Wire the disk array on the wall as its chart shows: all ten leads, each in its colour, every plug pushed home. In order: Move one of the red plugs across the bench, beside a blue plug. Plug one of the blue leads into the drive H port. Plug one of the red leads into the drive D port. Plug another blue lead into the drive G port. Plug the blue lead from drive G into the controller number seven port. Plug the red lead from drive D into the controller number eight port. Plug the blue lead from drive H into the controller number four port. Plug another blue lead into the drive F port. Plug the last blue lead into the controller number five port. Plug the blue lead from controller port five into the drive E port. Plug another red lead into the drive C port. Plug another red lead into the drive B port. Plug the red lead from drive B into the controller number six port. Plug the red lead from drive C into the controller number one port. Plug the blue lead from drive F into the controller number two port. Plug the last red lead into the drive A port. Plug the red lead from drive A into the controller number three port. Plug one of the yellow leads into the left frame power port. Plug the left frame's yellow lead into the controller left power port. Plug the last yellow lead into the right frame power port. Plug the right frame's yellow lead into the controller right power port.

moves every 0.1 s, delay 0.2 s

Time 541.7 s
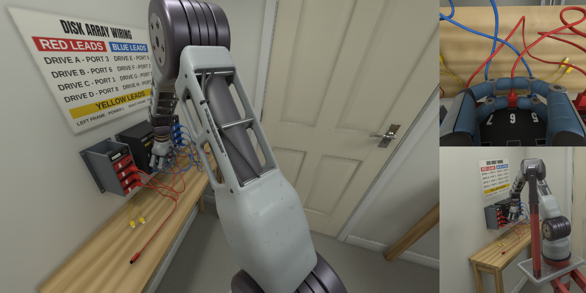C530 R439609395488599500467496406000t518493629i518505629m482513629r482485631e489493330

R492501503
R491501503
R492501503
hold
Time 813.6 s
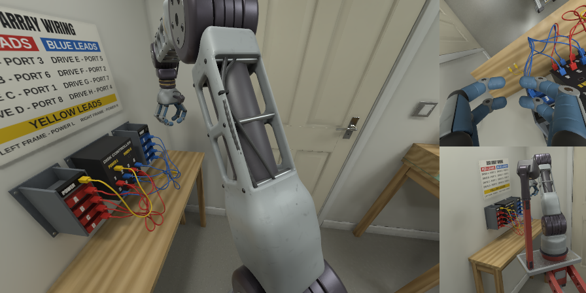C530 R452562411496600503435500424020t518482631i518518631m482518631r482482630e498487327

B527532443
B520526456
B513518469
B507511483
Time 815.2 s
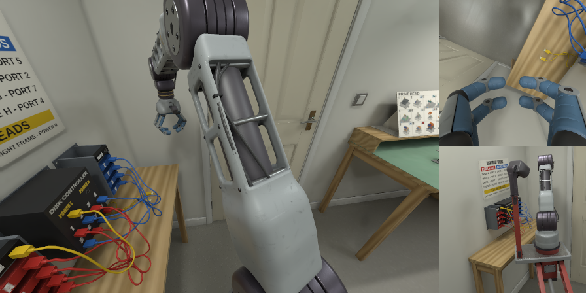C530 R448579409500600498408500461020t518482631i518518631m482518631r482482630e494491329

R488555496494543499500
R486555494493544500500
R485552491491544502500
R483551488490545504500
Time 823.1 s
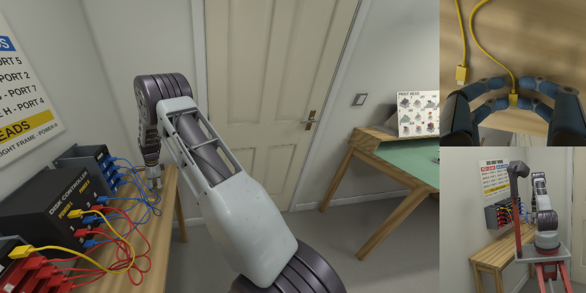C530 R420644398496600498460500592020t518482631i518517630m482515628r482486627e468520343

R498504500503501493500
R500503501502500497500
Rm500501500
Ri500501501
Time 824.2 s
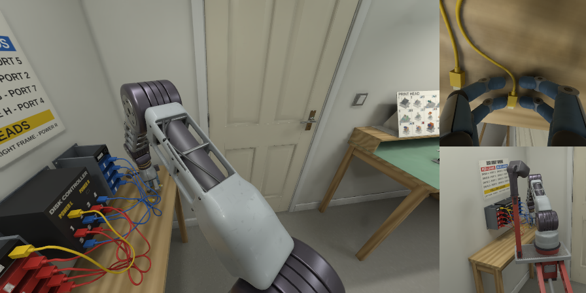C530 R420645398509599504460499592016t518484630i518516630m482517631r482483631e463523341

Rt500503501i500496501m500500499r500500499
Ri500496501r500499500
Rt500503500i500495500m500500499
Rt500503500i500495500
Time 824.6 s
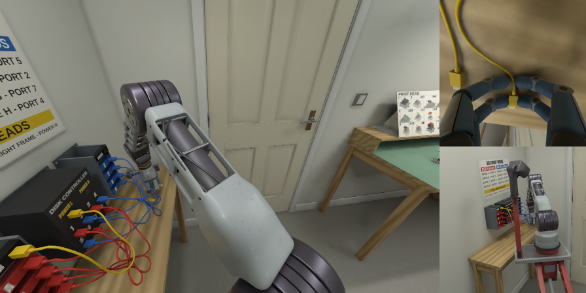C530 R420645398509599504460500592006t518489630i518511630m482514631r482485631e463523341

Rt500504500i500495500
Ri500495500
Rt500504500i500497500
Rt500506495i500489493m500490495r500511494
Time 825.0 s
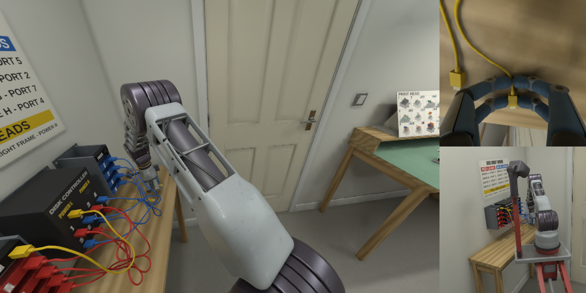C530 R420645398509599505460499592000t518491631i518507631m482515630r482485631e463523341

Rt500512491i500480485m500480488r500521487
Rt500517486i500473477m500474481r500527480
Ri500474479m500475482r500527481
Rm500475483
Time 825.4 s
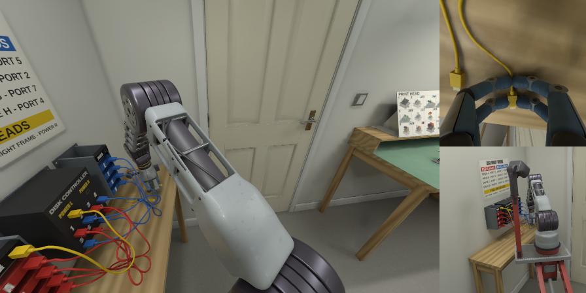C530 R420646398509599504460500592000t519493630i518506630m482512629r482486630e463523341

R500498500i500475480
R500495500
R500489500m500475482
R500484500
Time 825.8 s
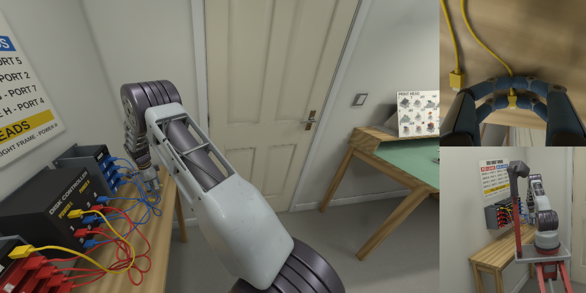C530 R420645398509599504460500592000t519493630i518505630m482512629r482486630e463522341

R500483500t500516488
R500486500
R500492500
R500496500i500475479m500474482r500528480
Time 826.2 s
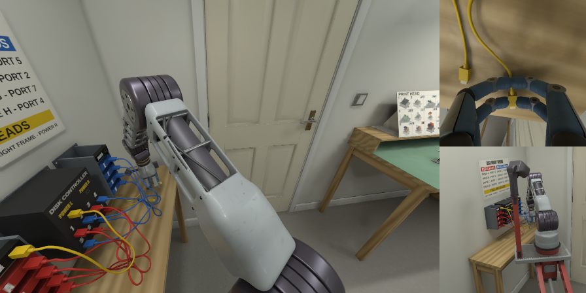C530 R420639398509599505460499592000t519493630i518505630m482512629r482486630e465519339

hold
hold
Rt500517487
hold
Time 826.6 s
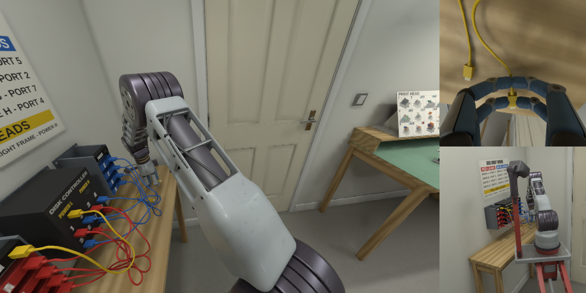C530 R420638398509599504460500592000t519493630i518505630m482512630r482486631e465518339

Rm500474481
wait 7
R500496502500499499500
R501490505500497499500
R502480510500493499500
R503470514500490499500
R503460517501484498500
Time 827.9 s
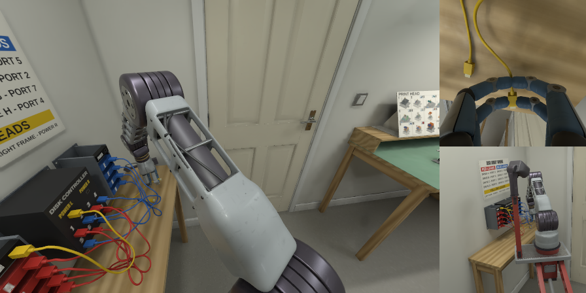C530 R420634400510599505456500590000t519493630i518505630m482512630r482486631e466517339

R503453518501479498500
R503448514502473498500
R502446510502467498500
R502445504503461497500
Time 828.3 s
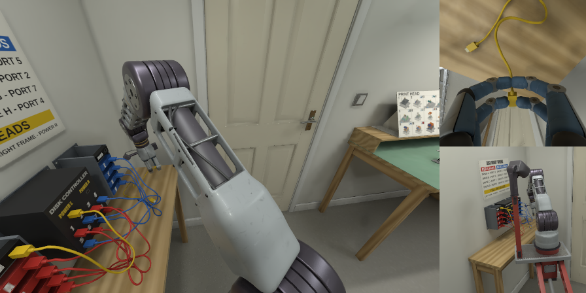C530 R421615407510599510432500574000t519493630i518505630m482512630r482486631e471511337

R502446502504458498500
R502445499504456498500
R501445500504455499500
R501446500504454500500i500474478
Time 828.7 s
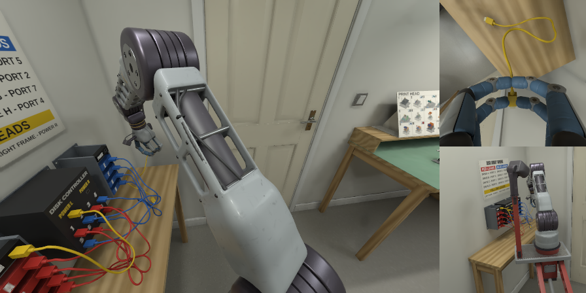C530 R422592408505598519403500524000t519493630i518505630m482512630r482486631e478499329

R502447501504453500500
R501448500503453501500
R499450499503453501500
R497452498503452502500
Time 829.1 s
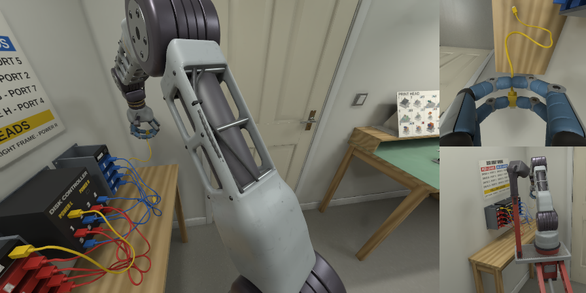C530 R422570408490597523409500459000t519493630i518505631m482512630r482486631e487489322

R495453497502452502500
R494454497501452502500
R493455497501452503500
R492457497500453503500
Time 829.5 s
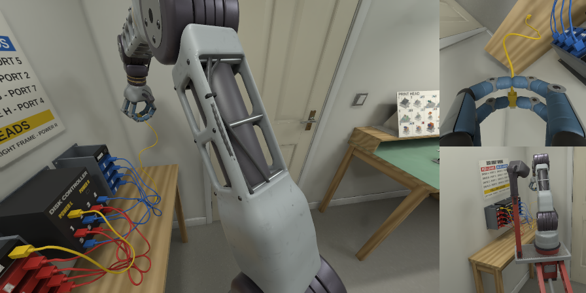C530 R420550407474596513455500411000t519493630i518506631m482512630r482486631e491487322

R491459497500456503500
R491466498500462502500
R492473499500470502500
R495483500499480501500
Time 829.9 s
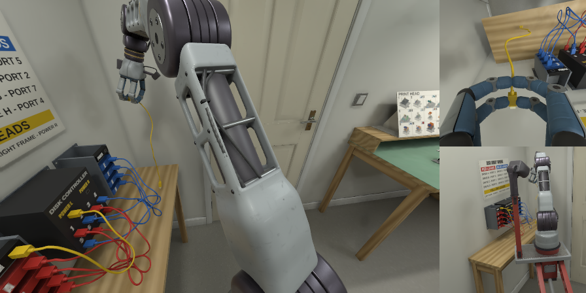C530 R416533405468594495515500401000t519493630i518506631m482512630r482486631e488495331

R497491500499489501500
R499496500499495500500
hold
hold
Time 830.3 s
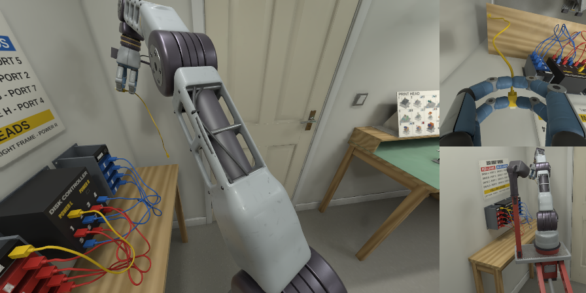C530 R415528405468594488535500406000t519493630i518505631m482512630r482486631e483503338

hold
R500501500
hold
hold
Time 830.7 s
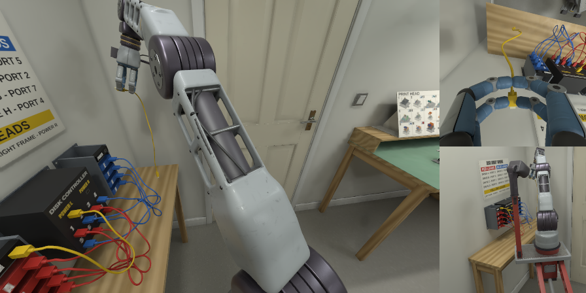C530 R415528405468594488535499406000t519493630i518506631m482512630r482486631e483503339

hold
hold
hold
hold
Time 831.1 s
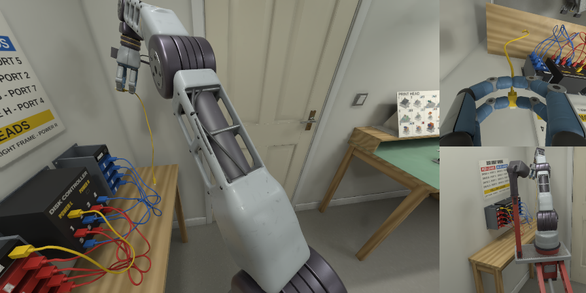C530 R415528405468594488535499406000t519493630i518506632m482512630r482486631e483503338

hold
hold
hold
hold
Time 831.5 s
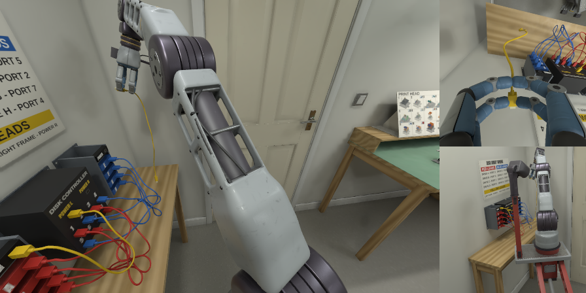C530 R415528405468594488535499406000t519493630i518506631m482512630r482486631e483503338

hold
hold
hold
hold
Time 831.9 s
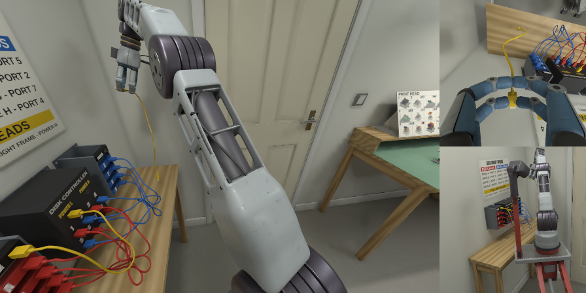C530 R415528405468594488535499406000t519493630i518506632m482512630r482486631e483503338

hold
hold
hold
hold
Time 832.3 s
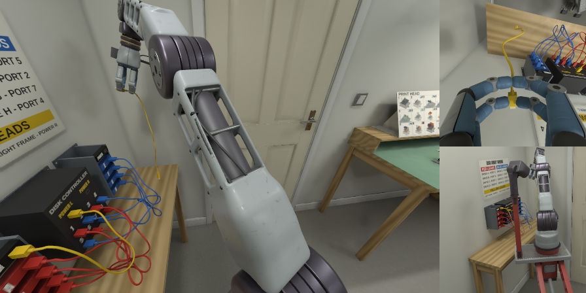C530 R415528405468594488535499406000t519493630i518506632m482512630r482486631e483503338

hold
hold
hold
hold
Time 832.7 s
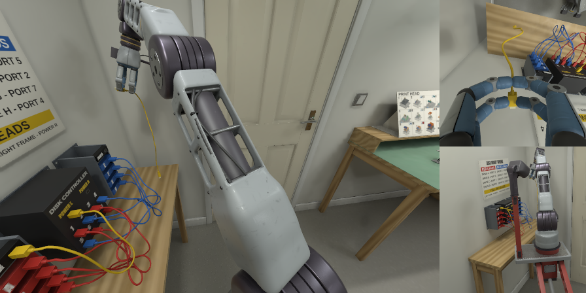C530 R415528405468594488535499406000t519493630i518506632m482512630r482486631e483503338

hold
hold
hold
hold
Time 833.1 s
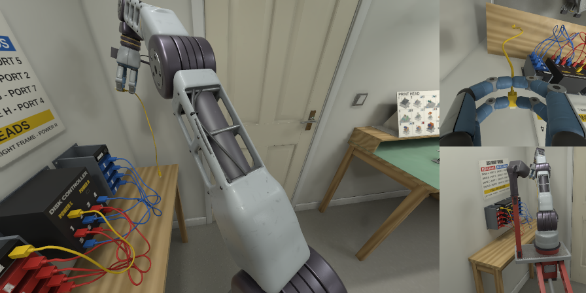C530 R415528405468594488535499406000t519493630i518506632m482512630r482486631e483503338

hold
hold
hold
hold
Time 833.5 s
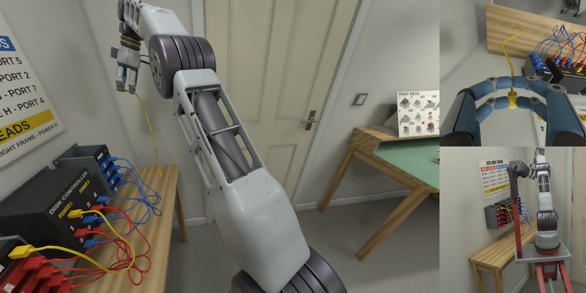C530 R415528405468594488535499406000t519493630i518506632m482512630r482486631e483503338

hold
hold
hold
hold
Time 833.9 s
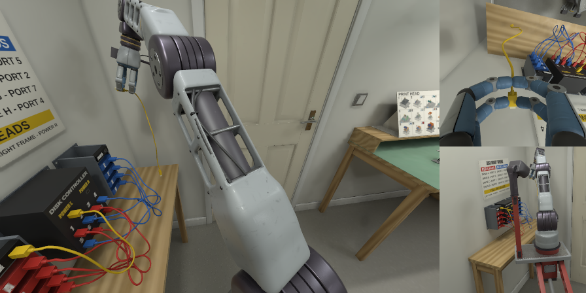C530 R415528405468594488535499406000t519493630i518506632m482512630r482486631e483503338

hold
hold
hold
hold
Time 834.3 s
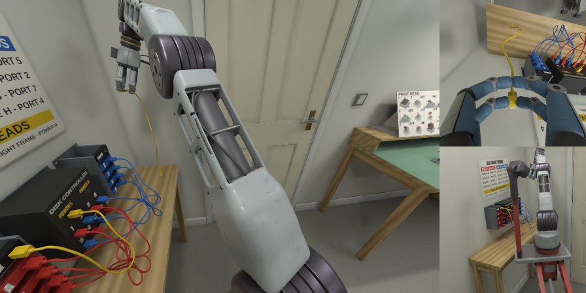C530 R415528405468594488535499406000t519493630i518506632m482512630r482486631e483503338

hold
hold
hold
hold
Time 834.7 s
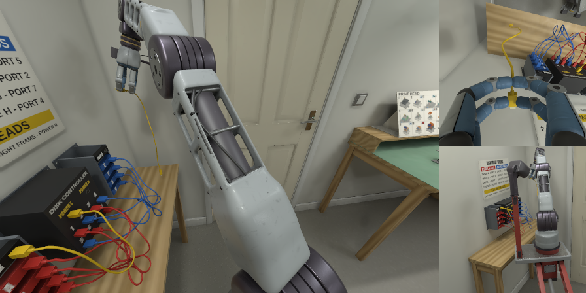C530 R415528405468594488535499406000t519493630i518506632m482512630r482486631e483503338

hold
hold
R500502499
R499505499
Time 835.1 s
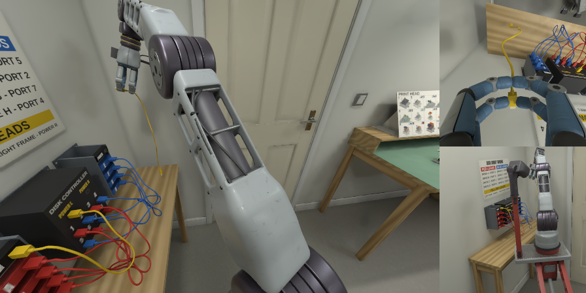C530 R415528405468594488535499406000t519493630i518506632m482512630r482486631e483503338

R498509498501499499500
R498514498
R496518496502499498500
R493522495502498497500
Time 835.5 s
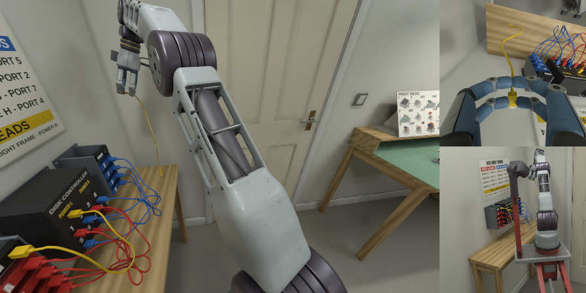C530 R414532404469594488536500407000t519493630i518506632m482512630r482486631e484501336

R489523492502498497500
R487524491501498497500
R486523488502498496500
R484524487502497496500
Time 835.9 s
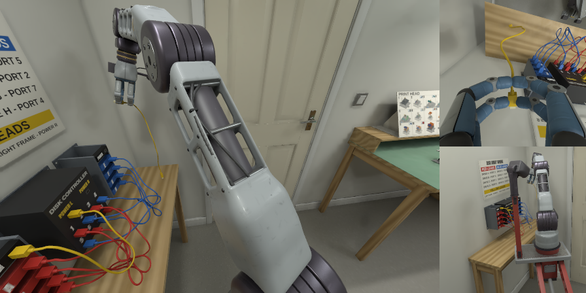C530 R411541401473596489538500407000t519493630i518506632m482512630r482486631e482499333

R486522484502498496500
R489522483502500495500
R496520480502502495500
R503519478502503495500
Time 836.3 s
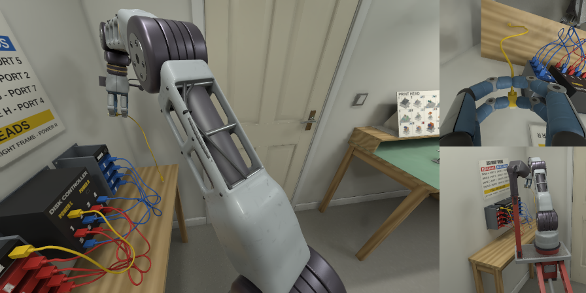C530 R405551395480598491540500408000t519493630i518506632m482512630r482486631e479498329

R512518476502505495500
R518517474502507495500
R524518472501509495500
R526520471501511495500
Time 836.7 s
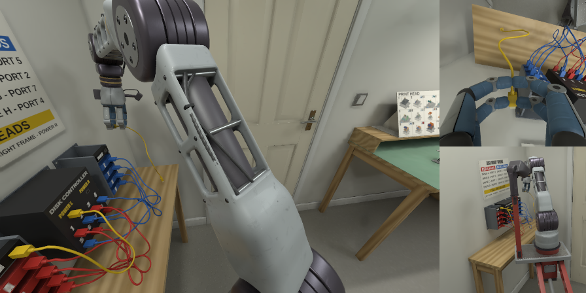C530 R409559385486599495534500406000t519493630i518506632m482512630r482486631e482490320

R520521473500511496500
R511520476499510496500
R501518481498508497500
R495513486499505498500
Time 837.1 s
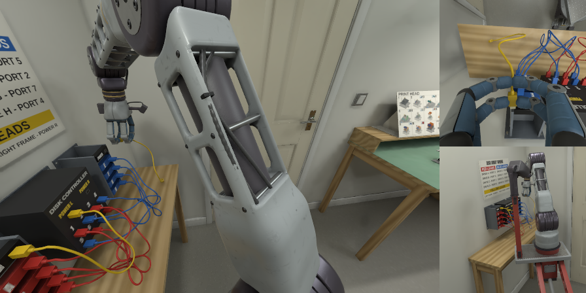C530 R417567374491600497519499402000t519493630i518506632m482512630r482486631e488484311

R493508492499503499500
R493504496
R495501499500500500500
hold
